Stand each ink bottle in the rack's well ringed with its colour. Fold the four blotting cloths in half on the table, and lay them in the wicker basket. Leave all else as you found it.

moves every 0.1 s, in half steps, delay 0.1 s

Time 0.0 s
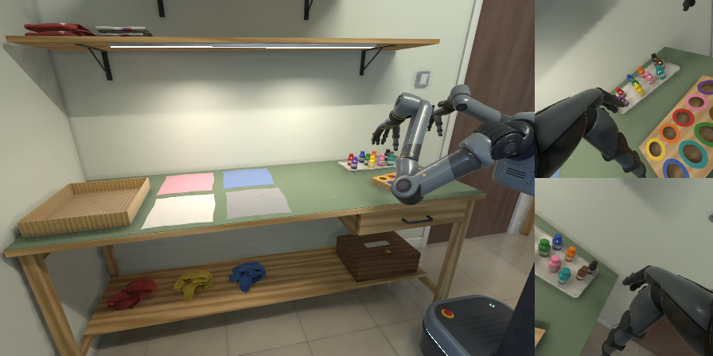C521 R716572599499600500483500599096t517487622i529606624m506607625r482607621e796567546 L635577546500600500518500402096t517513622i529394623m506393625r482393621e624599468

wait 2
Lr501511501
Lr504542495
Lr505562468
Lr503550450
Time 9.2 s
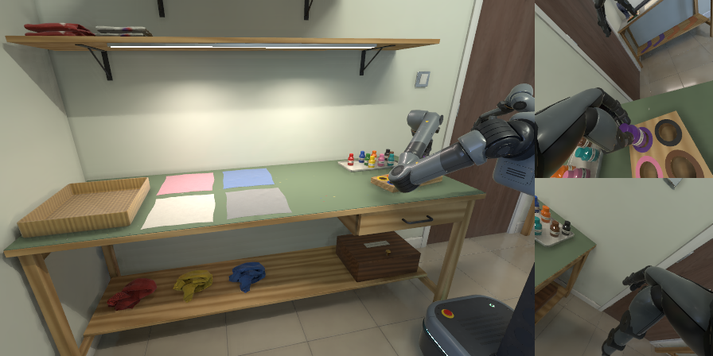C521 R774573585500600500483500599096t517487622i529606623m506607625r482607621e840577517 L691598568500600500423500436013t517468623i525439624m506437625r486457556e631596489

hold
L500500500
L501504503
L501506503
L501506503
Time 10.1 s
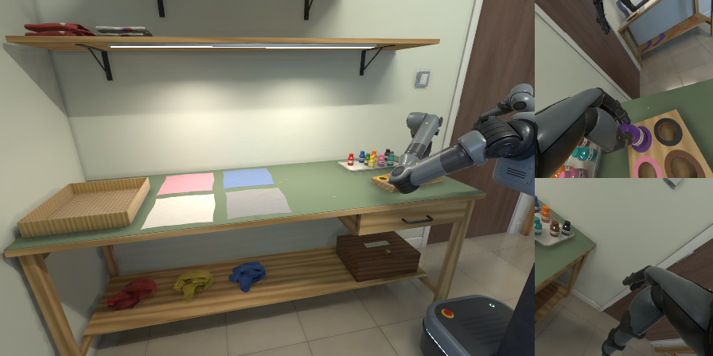C521 R774573585500600500483500599096t517487622i529606623m506607625r482607621e840577517 L691601568500600500424500436013t517468623i525439624m506437625r486457556e631596488

L500512500
L500510500
L500510500
L501512498
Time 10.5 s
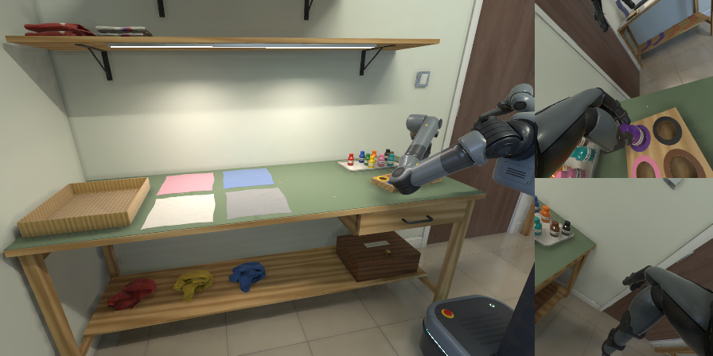C521 R774573585500600500483500599096t517487622i529606623m506607625r482607621e840577517 L691603568500600500423500436013t517468623i525439624m506437625r486457556e631597487

L501512498
L500510500
L500510500t502484495m500511495
L500510500
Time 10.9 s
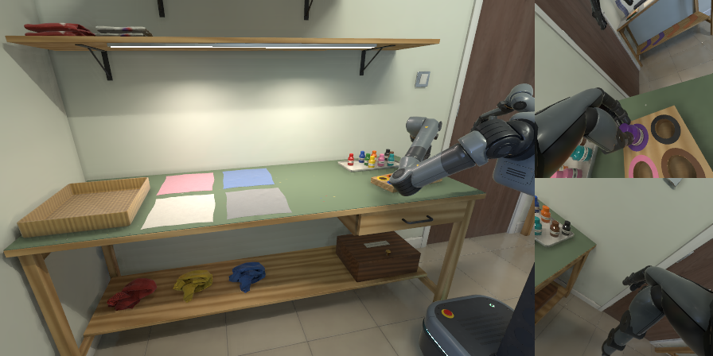C521 R774573585500600500483500599096t517487622i529606623m506607625r482607621e840577517 L691606568500600500423500436013t517468623i525439624m506437625r486457556e631598486

L500500500
hold
hold
hold
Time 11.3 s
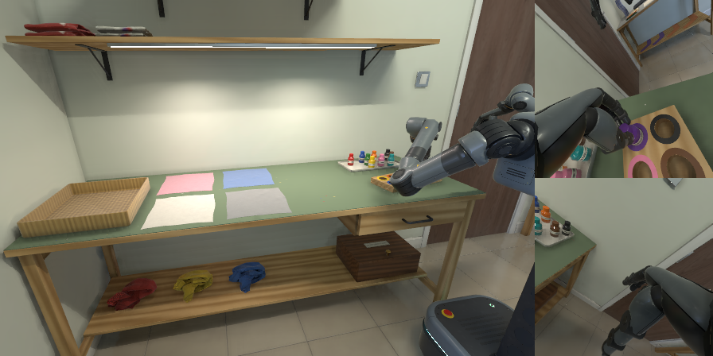C521 R774573585500600500483500599096t517487622i529606623m506607625r482607621e840577517 L691606568500600500423500436013t517469623i525440624m506438624r486457556e631598486

hold
hold
Lt502484495i500506498m500510496
Lt501492498i500503499m500505498
Lt500501500i500499500m500500501
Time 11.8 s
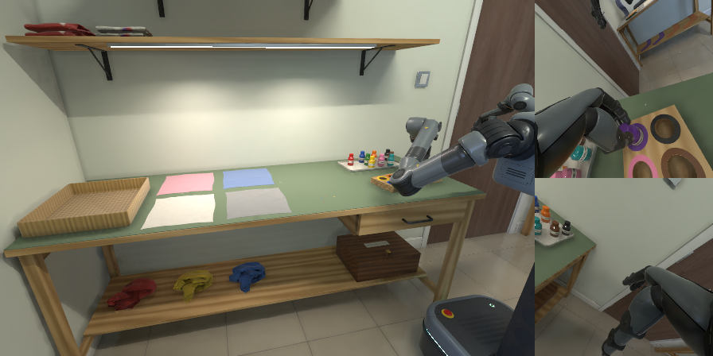C521 R774573585500600500483500599096t517487622i529606623m506607625r482607621e840577517 L691606568500600500423500436014t517469623i525439624m506438624r486457556e631598486

Lm500499500
Lt500501500i500498500m500498500
Lt500501500i500498500m500498499
Lt500503500i500497500m500497500
Lt500509500i501491500m500491500r500501504
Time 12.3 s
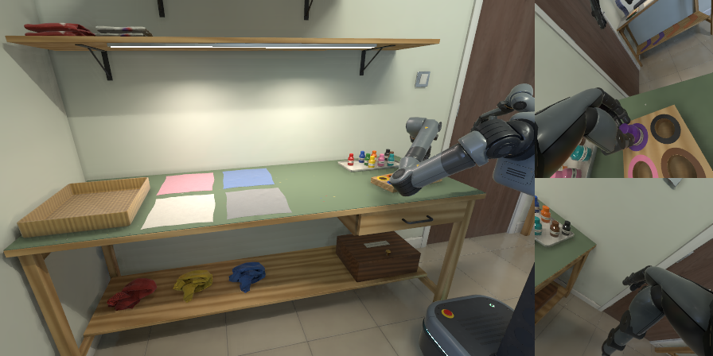C521 R774573585500600500483500599096t517487622i529606623m506607625r482607621e840577517 L691606568500600500423500436020t517472624i525436624m506435624r486457556e631598486

Lt500510500i501489500m500491500r500502506
Lt500507500r500502508
hold
Lr500500504
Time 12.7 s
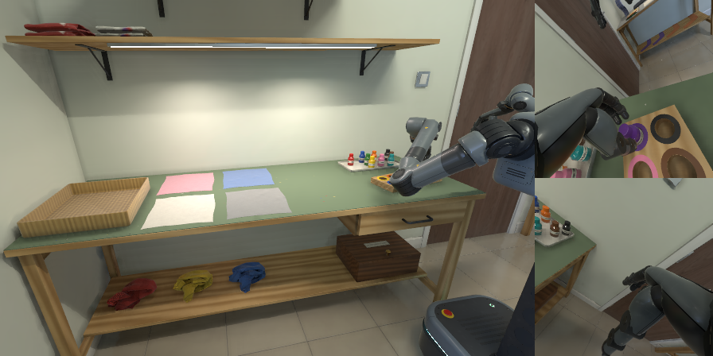C521 R774573585500600500483500599096t517487622i529606623m506607625r482607621e840577517 L691606568500600500423500436039t517481624i526426624m506426624r487460564e631598486

hold
hold
L500498500
L500494500
L500486500
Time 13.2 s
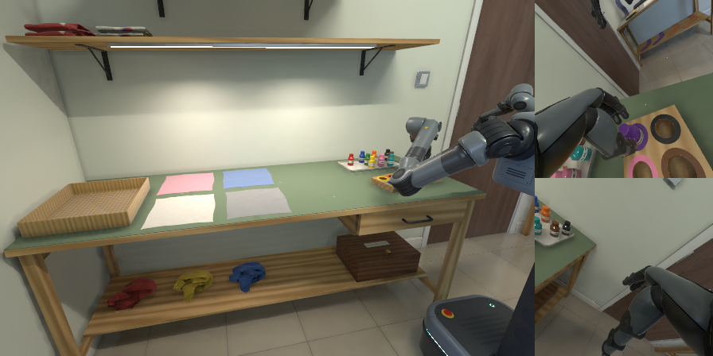C521 R774573585500600500483500599096t517487622i529606623m506607625r482607621e840577517 L691605568500600500423500436039t517481624i526425624m506426624r487459566e631598486

L501472498
L498460499
L486450507
L473446517500496500500
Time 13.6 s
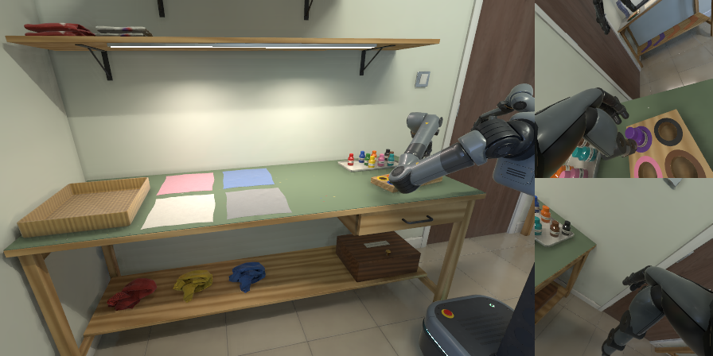C521 R774573585500600500483500599096t517487622i529606623m506607625r482607621e840577517 L690597569500600501424500436039t517481624i526425624m506426624r487459566e631595489

L449464533500492500500
L429484546498490499500
L420496551500490500500
L419500553500488500500
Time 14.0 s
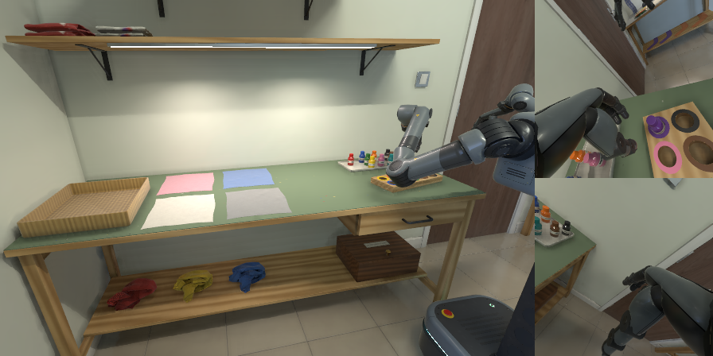C521 R774573585500600500483500599096t517487622i529606623m506607625r482607621e840577517 L676592577500600500428500431039t517481624i526425624m506426624r487459566e628590492

L419498553500488500500
L419498553502488501500
L417500552502488501500
L417500552500488500500
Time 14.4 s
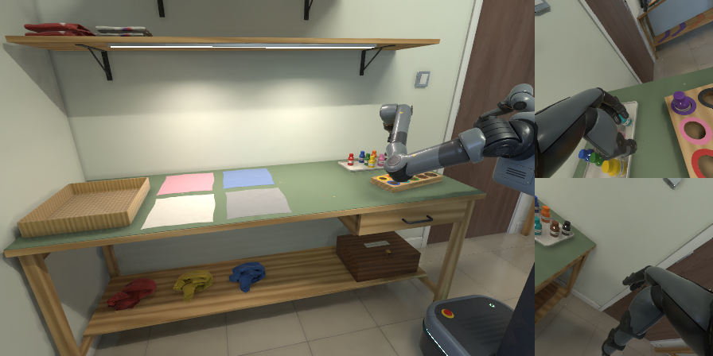C521 R774573585500600500483500599096t517487622i529606623m506607625r482607621e840577517 L658592588500600500434500425039t517481624i526425624m506426624r487459566e627585495

L419498553500488500500
L419498553502488501500
L419500553502488501500
L417500552502488501500
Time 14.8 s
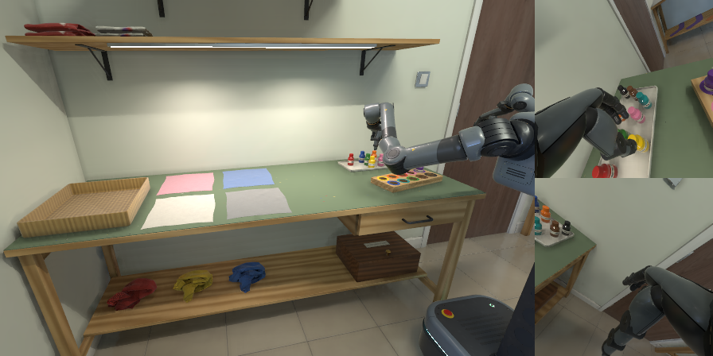C521 R774573585500600500483500599096t517487622i529606623m506607625r482607621e840577517 L640592600500600499441500419039t517481624i526425624m506426624r487459566e627579500

L419500553502490501500
L421500553502490501500
L430504548502490501500
L440510540502490501500
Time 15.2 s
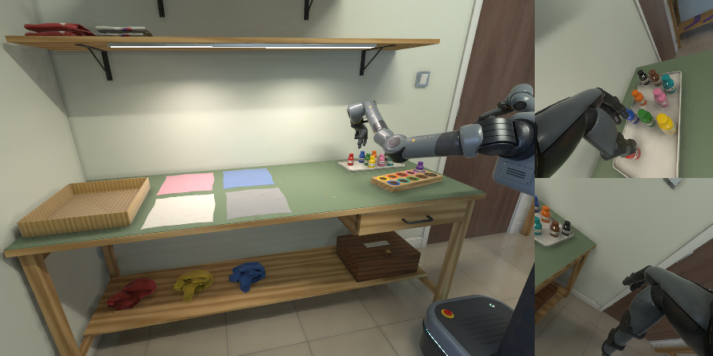C521 R774573585500600500483500599096t517487622i529606623m506607625r482607621e840577517 L623593610501600499447500415039t517481624i526425624m506426624r487459566e630568509

L460524527
L479532515501496503500
L492530508
L498520504
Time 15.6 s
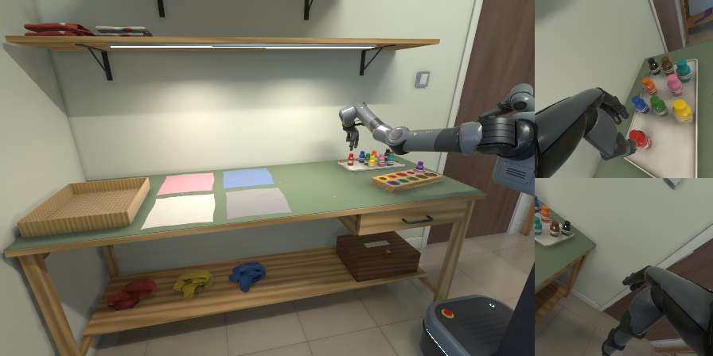C521 R774573585500600500483500599096t517487622i529606623m506607625r482607621e840577517 L617599614500600500450500413039t517481624i526425624m506426624r487459566e634565513

hold
hold
hold
hold
L500504500
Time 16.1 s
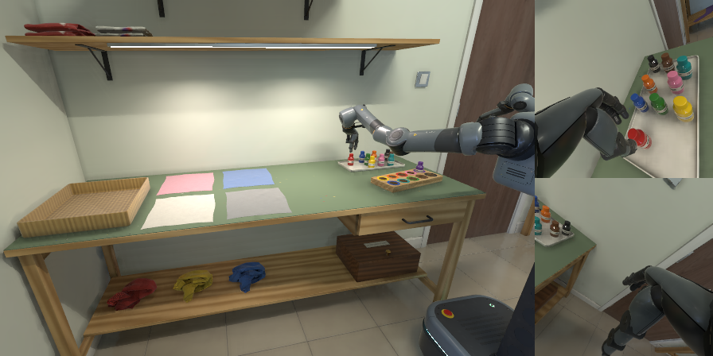C521 R774573585500600500483500599096t517487622i529606623m506607625r482607621e840577517 L617600614500600500450500413039t517481624i526425624m506426624r487459566e634565513

L500510500
L501516498
L500522500
L500524500
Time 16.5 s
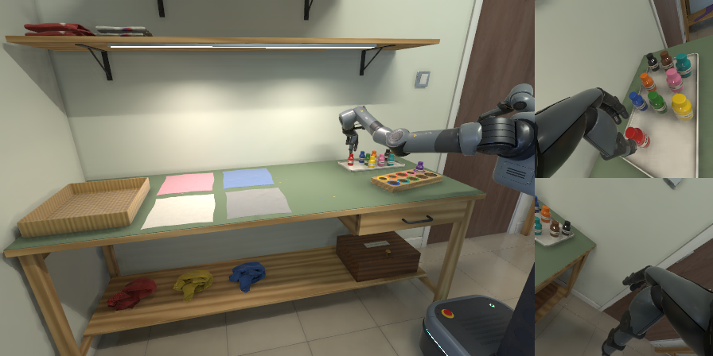C521 R774573585500600500483500599096t517487622i529606623m506607625r482607621e840577517 L617603614500600500450500413039t517481624i526425624m506426624r487459566e634567513

L500524500
L500518500
L500512500
hold
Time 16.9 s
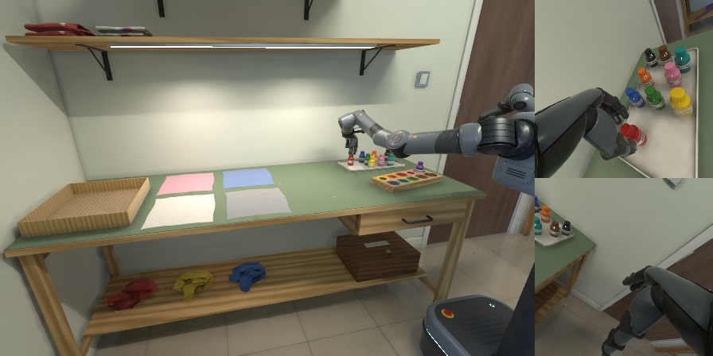C521 R774573585500600500483500599096t517487622i529606623m506607625r482607621e840577517 L617607614500600500450500413039t517481624i526425624m506426624r487459566e634568512

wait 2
Lt500494500i500504500m500504500
hold
Lt500495500i500504500m500504500
Lt500496500i500504500m500504500
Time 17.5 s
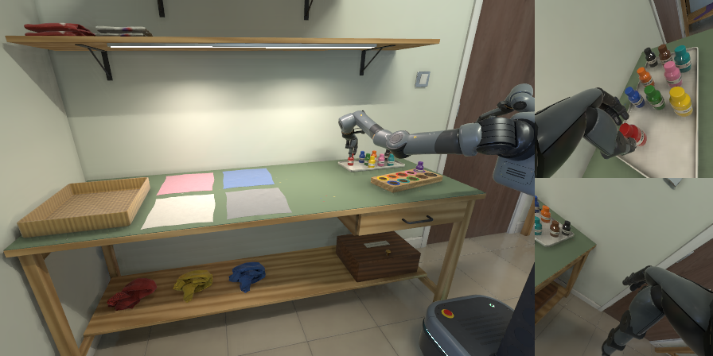C521 R774573585500600500483500599096t517487622i529606623m506607625r482607621e840577517 L617607614500600500450500413031t517476624i526429624m506429624r487459566e634568512

Lt500496500i500504500m500504500
Lt500496500i500504500m500504500
Lt500496500i500504500m500504500
Lt500496500i500504500m500504500
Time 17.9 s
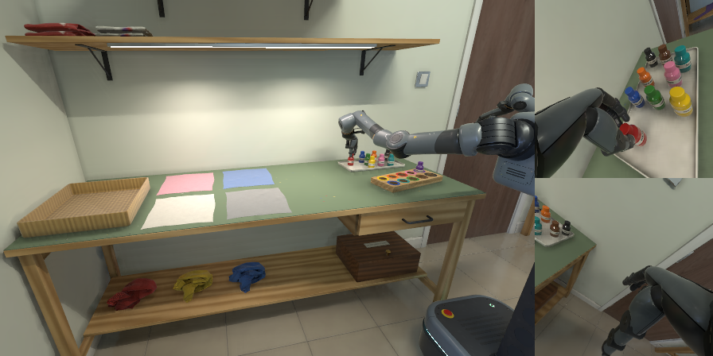C521 R774573585500600500483500599096t517487622i529606623m506607625r482607621e840577517 L617607614500600500450500413022t517472624i525434624m506434624r487459566e634568512

Lt500495500i500504500m500504500
Lt500498500i500505500m500505500
Lt500497499i500501500m500501500
Lt501489497i500503499m500503498r500500499
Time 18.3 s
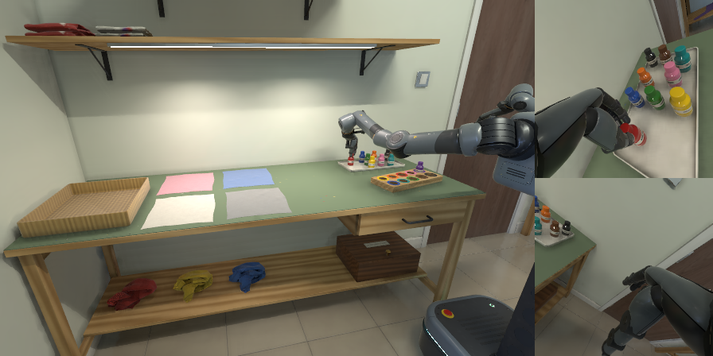C521 R774573585500600500483500599096t517487622i529606623m506607625r482607621e840577517 L617607614500600500450500413017t517471624i525437625m506437625r487459566e634568512

L500502500t501482494i500506497m500506496r500500497
Lt502481494i499508497m500508496
Li499509497m500509496r500500497
L501496498m500509497r500500497
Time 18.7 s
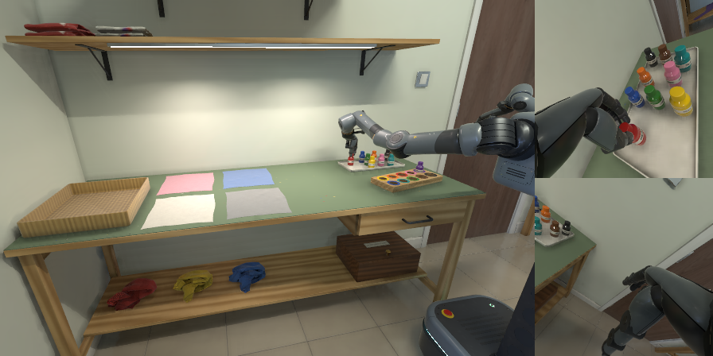C521 R774573585500600500483500599096t517487622i529606623m506607625r482607621e840577517 L617607614500600500450500413014t517468623i525437624m506437624r487459563e634568513

L501490498
L500480500r500500497
L500466500
L500452500r500499497
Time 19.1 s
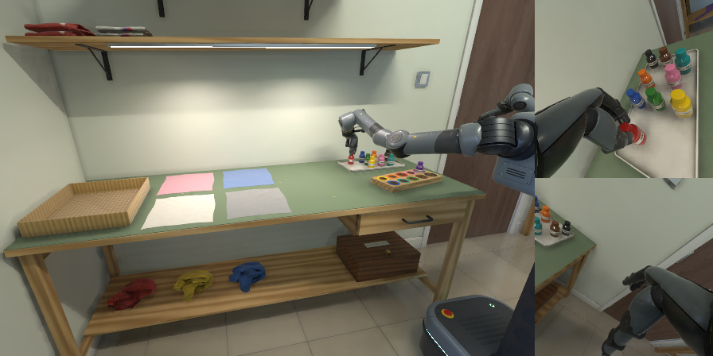C521 R774573585500600500483500599096t517487622i529606623m506607625r482607621e840577517 L617603614500600500450500413014t517468623i525437624m506437624r487459560e634567513

L501438498
L502426496
L505418489500502500500r500499499
L520426474500508500500
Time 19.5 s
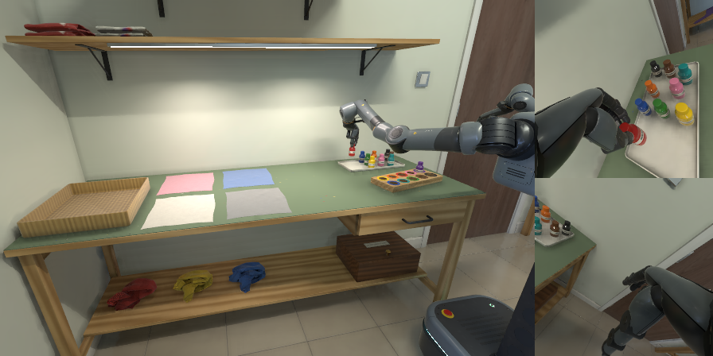C521 R774573585500600500483500599096t517487622i529606623m506607625r482607621e840577517 L618588613500600500450500413014t517468623i525437624m506437624r487458557e633562513

L539456449500514500500
L551484430500518500500
L555498421498520499500
L559502423498522499500
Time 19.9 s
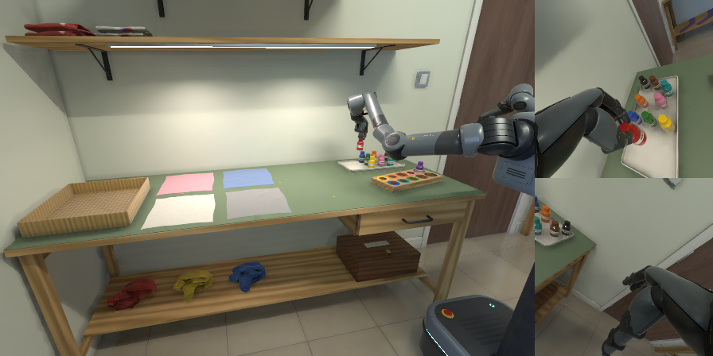C521 R774573585500600500483500599096t517487622i529606623m506607625r482607621e840577517 L630582598500600501438500421014t517468623i525437624m506437624r486458557e626571504

L559502423498522499500e475538450
L559502423498522499500
L559502423498522499500
L561502424498520499500
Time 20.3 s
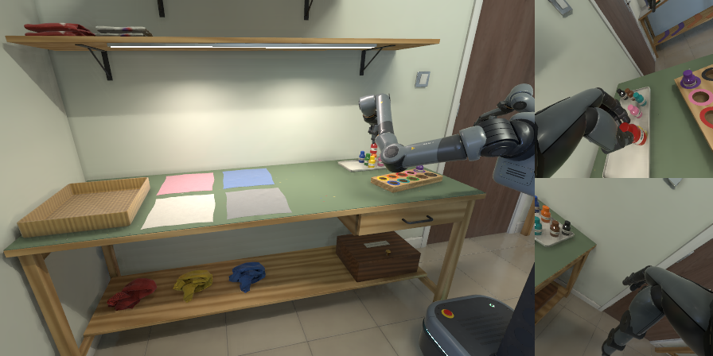C521 R774573585500600500483500599096t517487622i529606623m506607625r482607621e840577517 L641582584499600501428500431014t517468623i525437624m506437624r486458557e622579493

L558502425498520499500
L558502425498522499500
L559502423498522499500
L558506425498520499500
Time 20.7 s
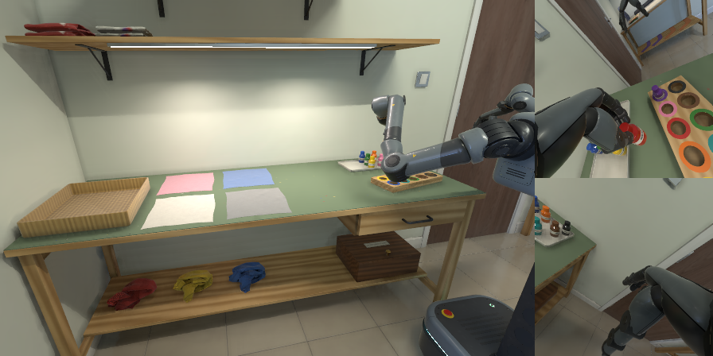C521 R774573585500600500483500599096t517487622i529606623m506607625r482607621e840577517 L654582568499600501418500442014t517468623i525437624m506437624r486458557e620585485

L557512426496520498500
L544528443496518498500
L527550468
L513558486499504497500
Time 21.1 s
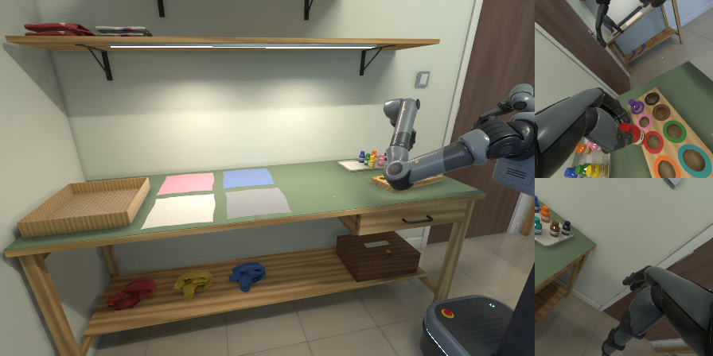C521 R774573584500600500483500599096t517487622i529606623m506607625r482607621e840577517 L663588556500600500412500452014t517468623i525437624m506437624r486458557e621590478

L504552495
L501538498
L500524500
L502512501
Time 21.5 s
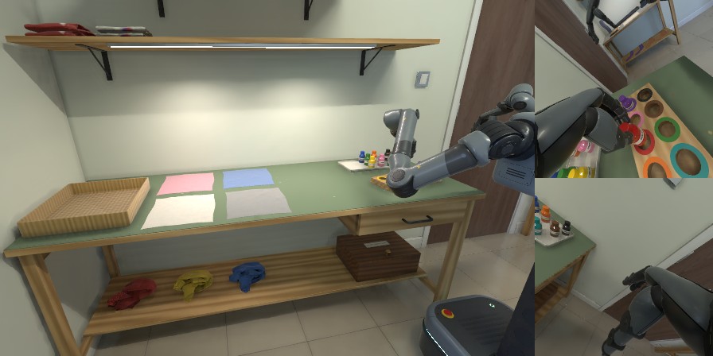C521 R774573585500600500483500599096t517487622i529606623m506607625r482607621e840577517 L663597556500600500412500452014t517468623i525437624m506437624r486458557e622594473

L500504500
hold
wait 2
L500502500
L498504499
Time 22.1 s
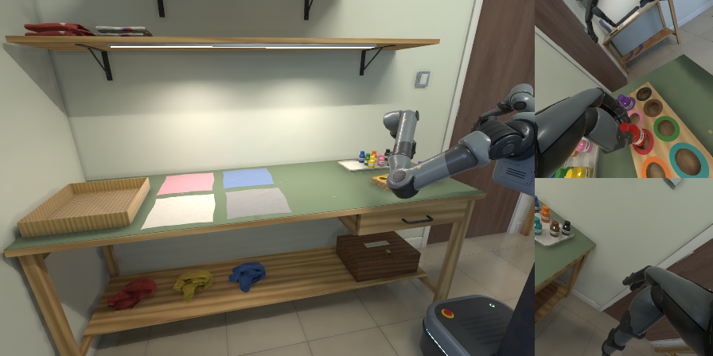C521 R774573585500600500483500599096t517487622i529606623m506607625r482607621e840577517 L663598556500600500412500452014t517468623i525437624m506437624r486458557e622594473

L496508500
L496508500
L496510498
L498510499
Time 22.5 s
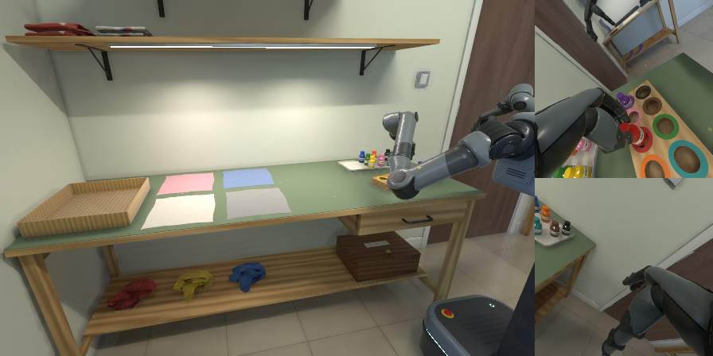C521 R774573585500600500483500599096t517487622i529606623m506607625r482607621e840577517 L663600556500600500412500452014t517468623i525437624m506437624r486458557e622595472

L500510500
L500510500
L500510500
L500510500
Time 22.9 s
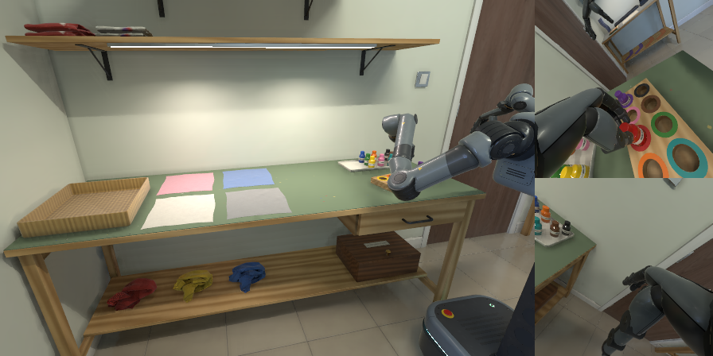C521 R774573585500600500483500599096t517487622i529606623m506607625r482607621e840577517 L662602556500600500412500452014t517468623i525437624m506437624r486458557e622595471

L500512500
L500512500
L500510500
L500510500
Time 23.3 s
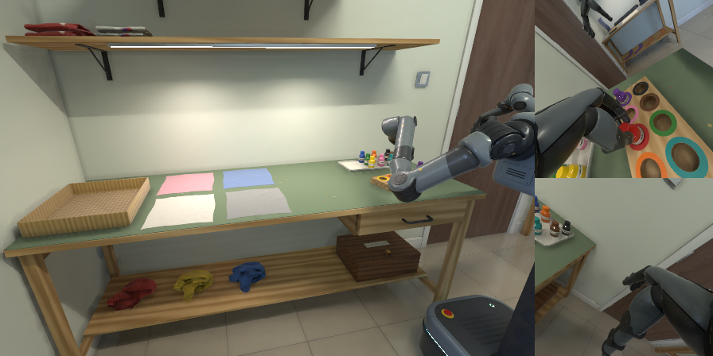C521 R774573585500600500483500599096t517487622i529606623m506607625r482607621e840577517 L662605556500600500412500452014t517468623i525437624m506437624r486458557e622596470

L501512498
L501510498
L500500500
hold
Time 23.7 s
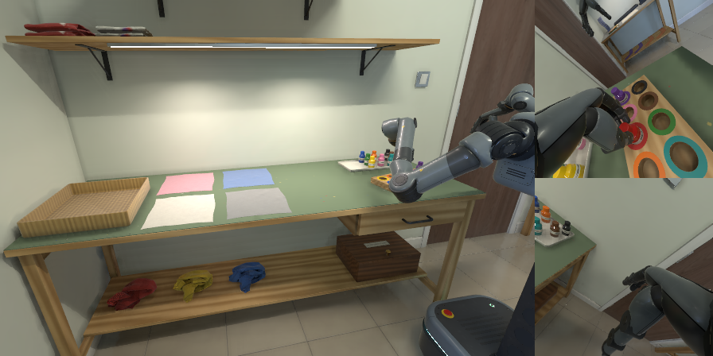C521 R774572584500600500483500599096t517487622i529606623m506607625r482607621e840577517 L662606556500600500412500452014t517468623i525438624m506437624r486458557e623597469

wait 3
L500500500
Lt501486495i500507498
Lt500494499i500503500m500503499
Lt500501500i500499500m500499500
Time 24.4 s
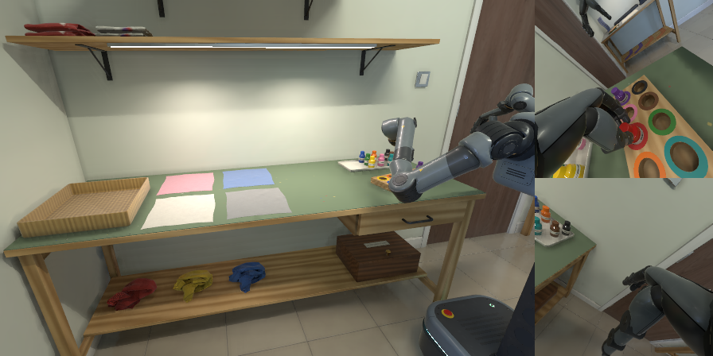C521 R774573585500600500483500599096t517487622i529606623m506607625r482607621e840577517 L662606556500600500412500452014t517468623i525438624m506437624r486458557e623597469

Lt500501500i500499500
Lt500501500i500498500m500498500
Lt500501500i500498500m500498500
Lt500504500i500495500m500495500
Lt500512500i501490500m500490500r500501505
